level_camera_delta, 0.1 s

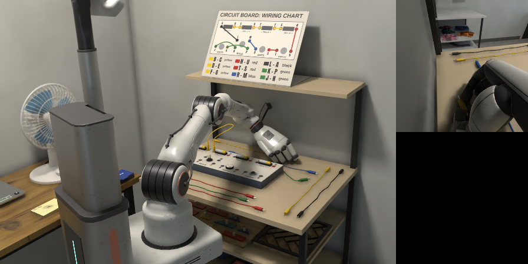R 372 771 1740, 51 83 22, 40 0 -92, 11, tips 25 43 155, 25 88 156, 9 62 105, -14 57 94, -30 56 84. Camera 1519, -2 34 94, 100 5 0

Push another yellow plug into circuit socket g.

R500503499500500500496t500502499i501497499m500500500r500500500l500500500
